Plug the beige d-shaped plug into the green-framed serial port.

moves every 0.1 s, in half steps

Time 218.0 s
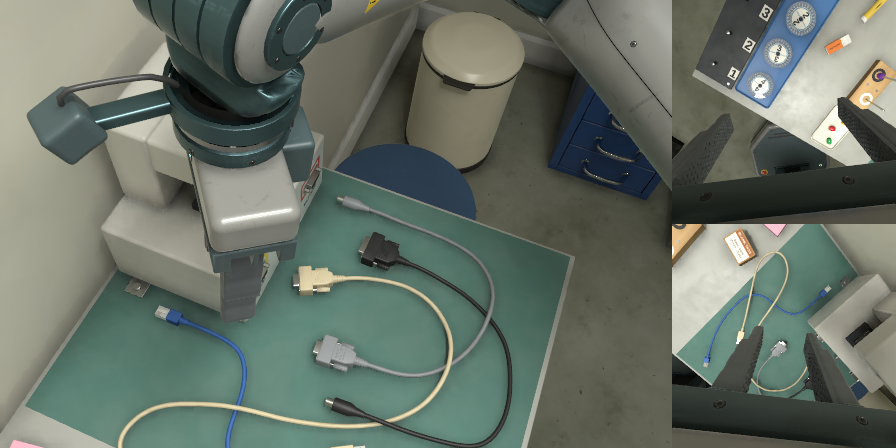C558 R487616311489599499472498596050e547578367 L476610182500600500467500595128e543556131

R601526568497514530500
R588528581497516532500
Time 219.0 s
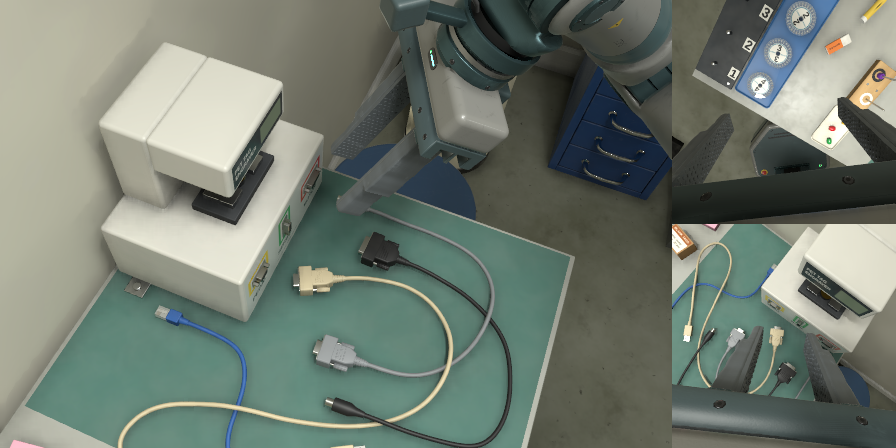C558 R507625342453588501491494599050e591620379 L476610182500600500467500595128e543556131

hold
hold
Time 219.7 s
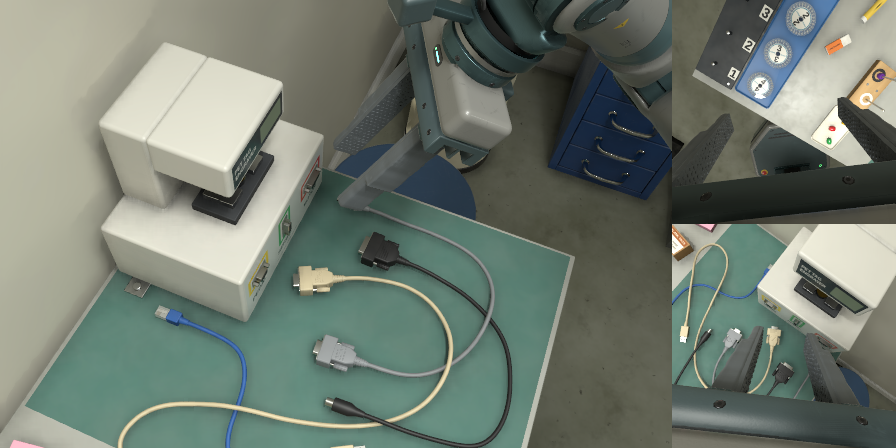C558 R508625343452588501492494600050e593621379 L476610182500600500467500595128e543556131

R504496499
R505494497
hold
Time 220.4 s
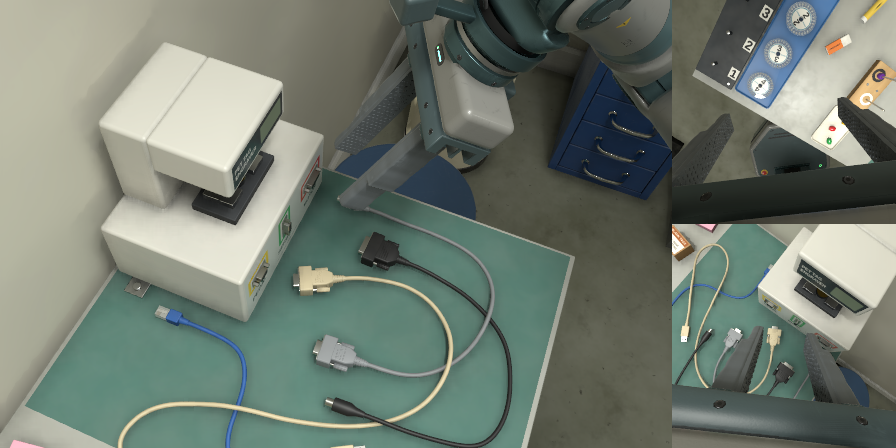C558 R508625343452588501492494600050e593621379 L476610182500600500467500595128e543556131

R502512498e498514500 L504514499e497518503
R504530499e498530500 L502530498e497534503
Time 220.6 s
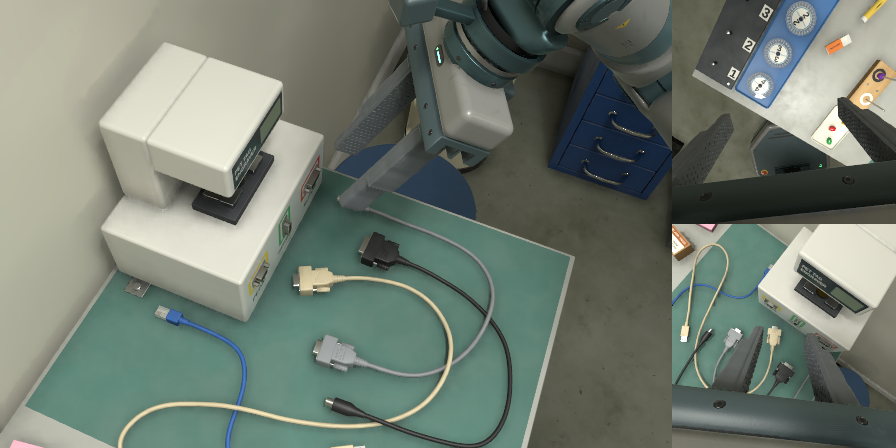C558 R508626343452588501492494600050e593621379 L476610182500600500467500595128e543556131

R504548499e502546500 L502548498e497550503
R502560498e506556499 L502560498e497560503
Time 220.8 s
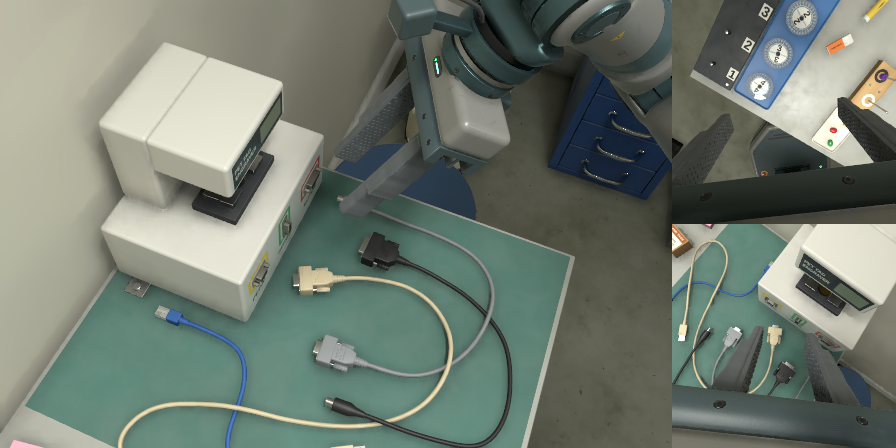C558 R508628343452588501492494600050e594625379 L476613182500600500467500595128e543560131

R502562498e504558501 L502564498e498562502
R502562498e502558500 L504562499e498564502
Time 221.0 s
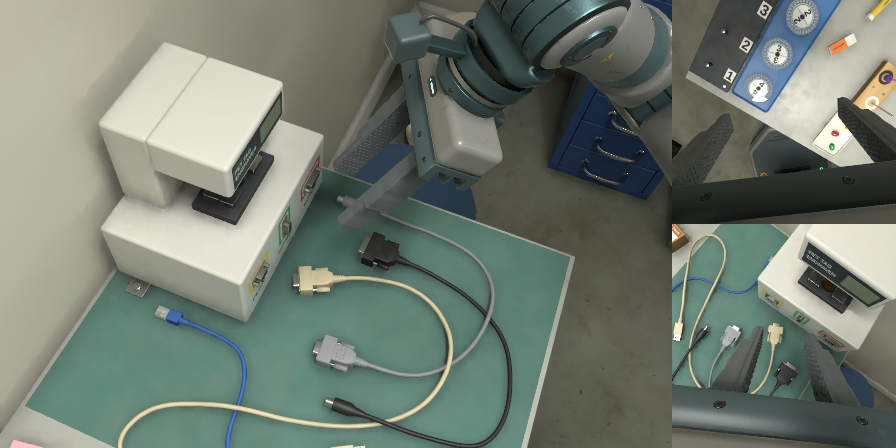C558 R508633343452588501492494600050e594629379 L476618182500600500467500595128e543564131

R502556498e498558500 L502558498e497562503
R502554500e498556500 L504554499e497560503
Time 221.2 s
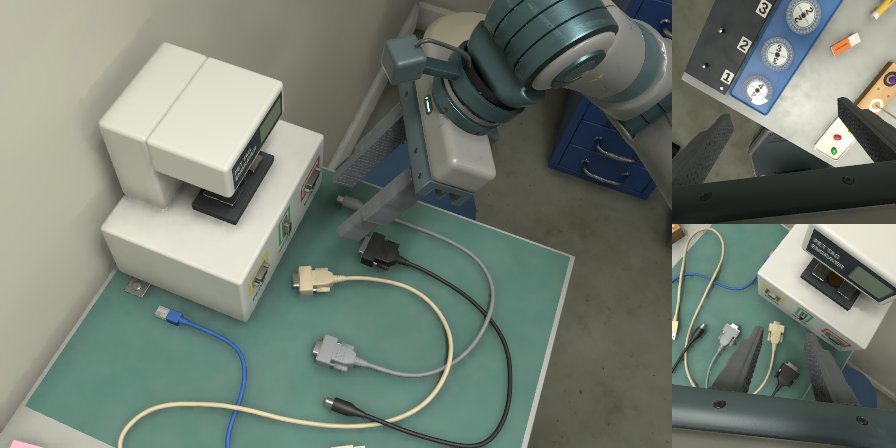C558 R508639343452588501492494600050e594634379 L476624182500600500467500595128e543569131

R502552500e498554500 L502554498e497558505
R502552500e498554500 L502552498e499556506
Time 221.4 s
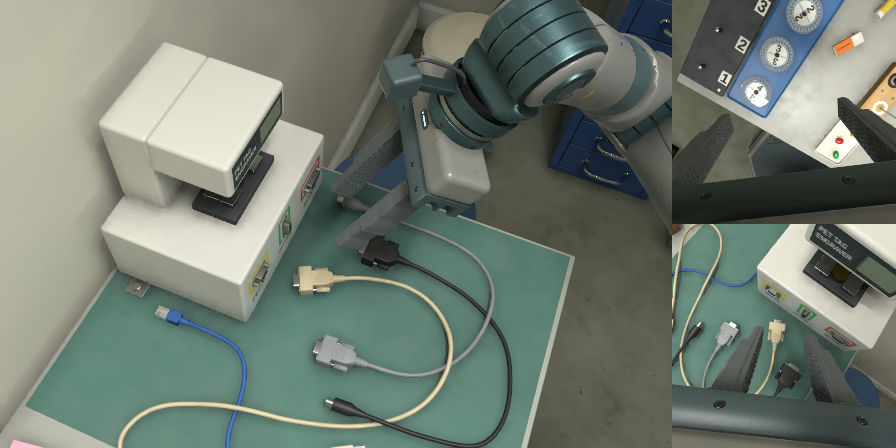C558 R508644343452588501492494600050e594639379 L476628182500600500467500595128e543574131

R504552499e498554500 L502554498e499558506
R504550499e496554501 L502550498e499556506
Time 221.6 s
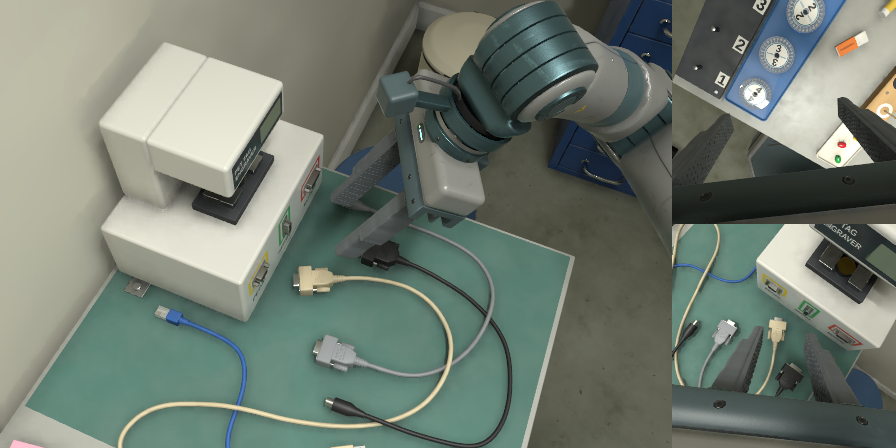C558 R508648343452588501492494600050e594643379 L476633182500600500467500595128e543578131

R502540498e489550502 L504542501e498552508
R502526498e490534500 Le498536508
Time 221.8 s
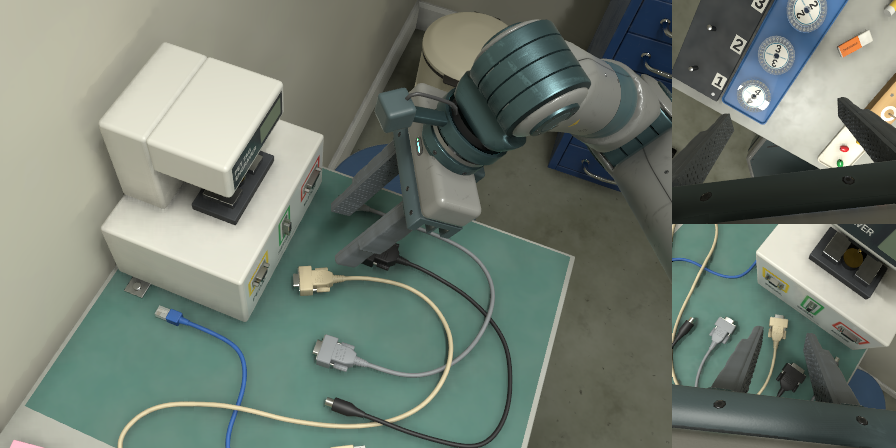C558 R508652343452588501492494600050e594647379 L476637182500600500467500595128e543582131

hold
L502502498
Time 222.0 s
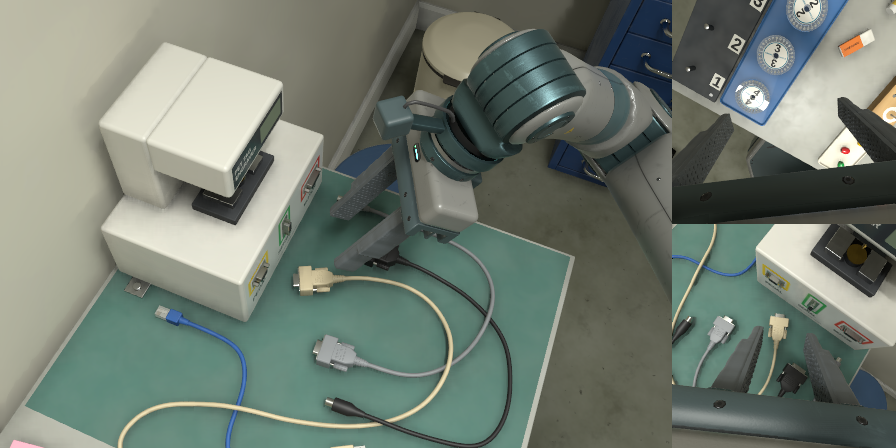C558 R508653343452588501492494600050e593650379 L476638182500600500467500595128e543584131

hold
hold
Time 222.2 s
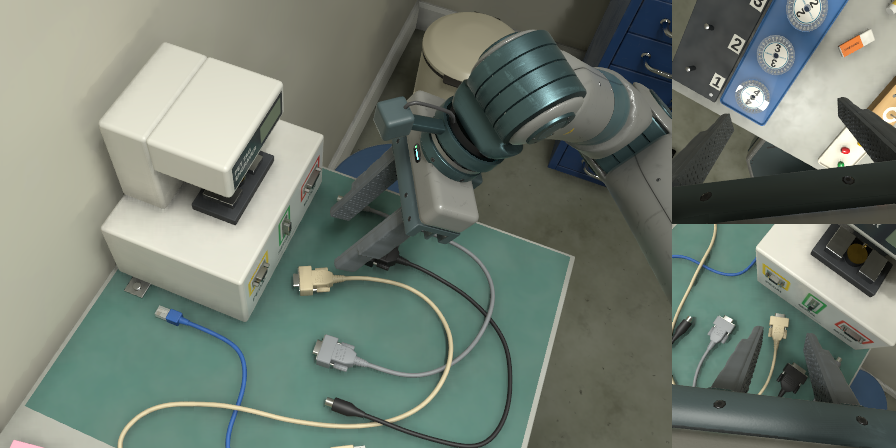C558 R508654343452588501492494600050e593650379 L476638182500600500467500595128e543585131

hold
hold
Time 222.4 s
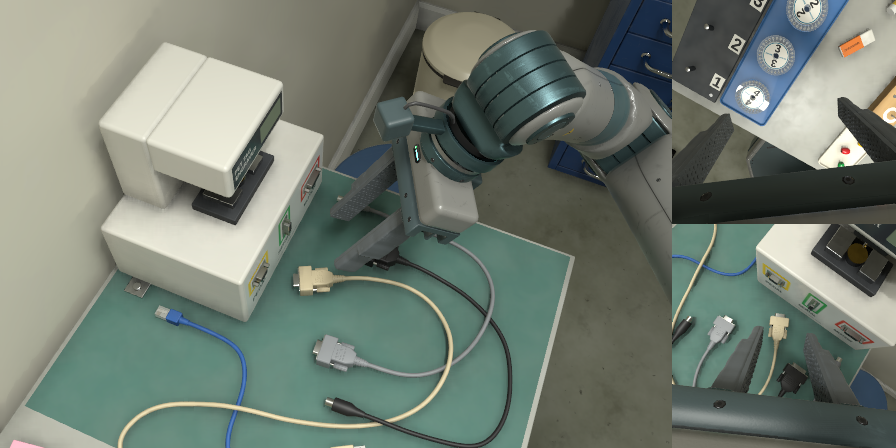C558 R508654343452588501492494600050e593650379 L476638182500600500467500595128e543585131

R498508498
R493522496e514492501
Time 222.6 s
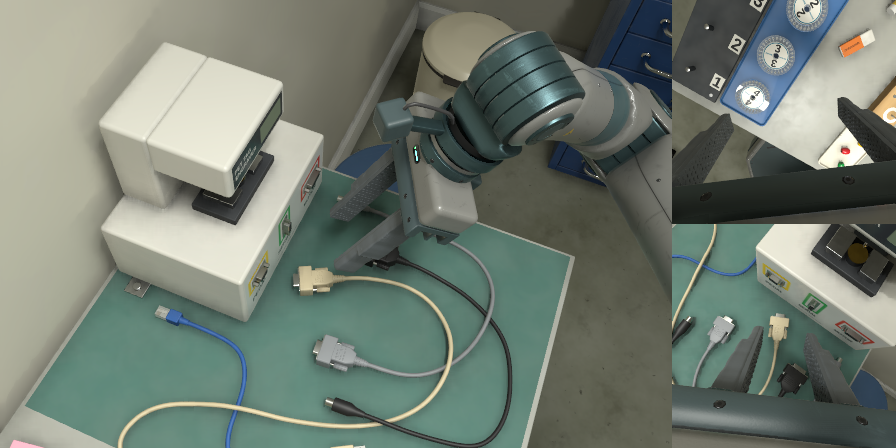C558 R508654343452588501492494600050e593650379 L476638182500600500467500595128e543585131

R485544493500498498500e531482507
R477564491e541470509
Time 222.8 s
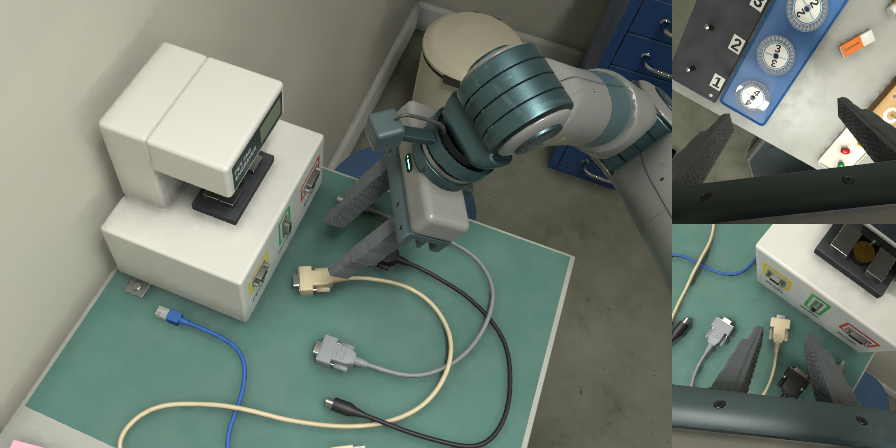C558 R506658342452588501492494599050e595649379 L476638182500600500467500595128e543585131

R476574490
R473572492500498500500
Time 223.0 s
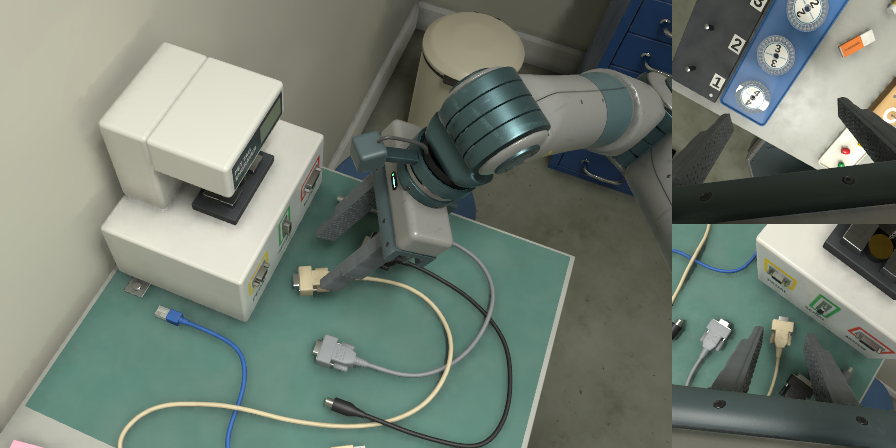C558 R504664342453588501491494599050e598646380 L476638182500600500467500595128e543585131

R475562494
R476552497
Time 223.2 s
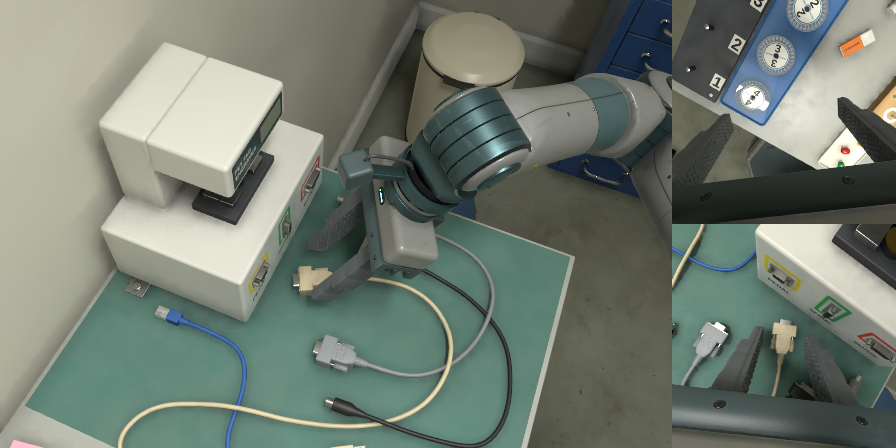C558 R502669341453588501491494599050e600646380 L476638182500600500467500595128e543585131

R482540500
R486528499
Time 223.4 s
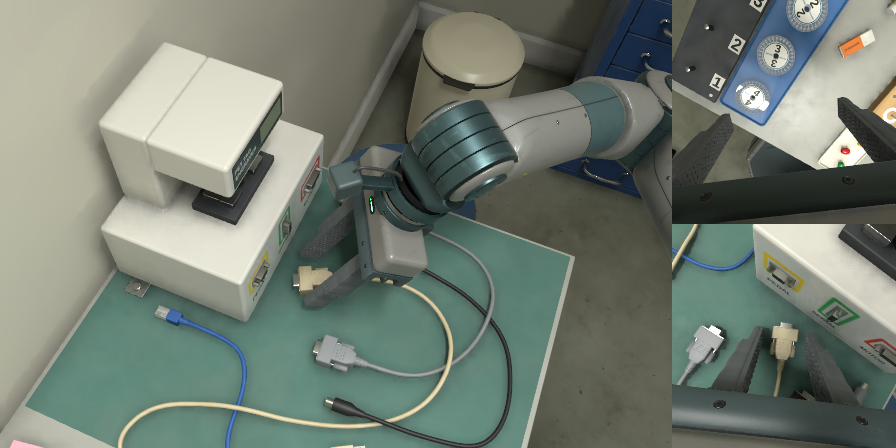C558 R500672341453588500491494599050e600646380 L476638182500600500467500595128e543585131

R492516500
hold
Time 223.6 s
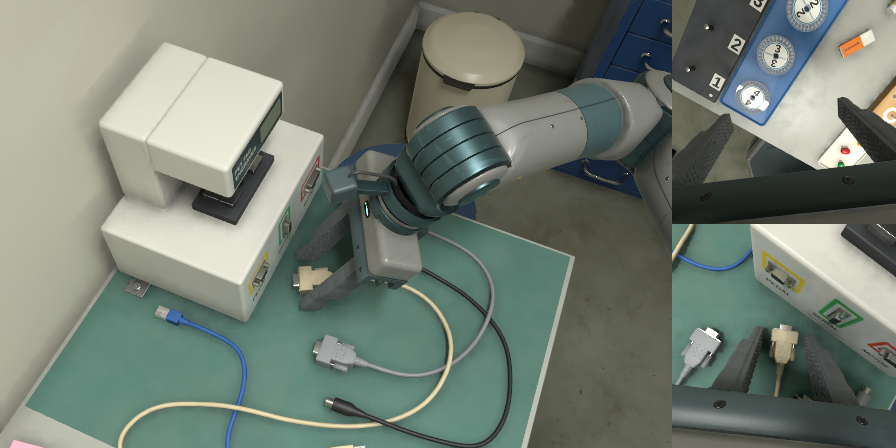C558 R499674341453588500491494599050e600645380 L476638182500600500467500595128e543585131

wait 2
R502498498500500500460
R502498498500500500460
R502498498500500500460
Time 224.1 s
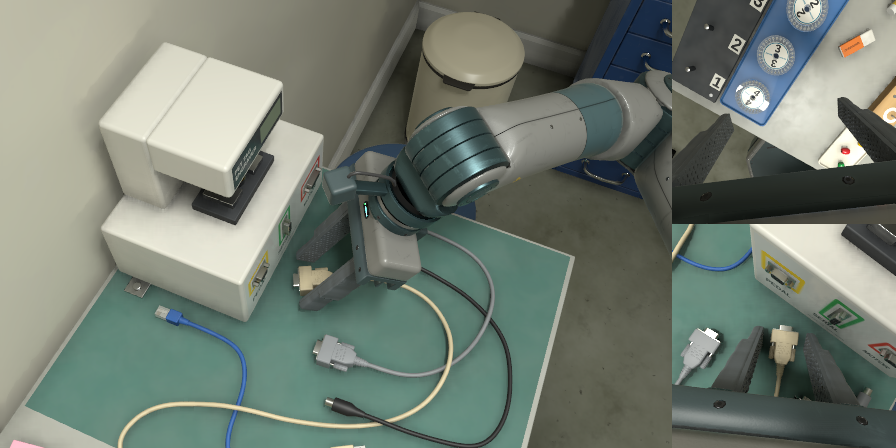C558 R499674341453588500491495599050e600645380 L476638182500600500467500595128e543585131

hold
hold
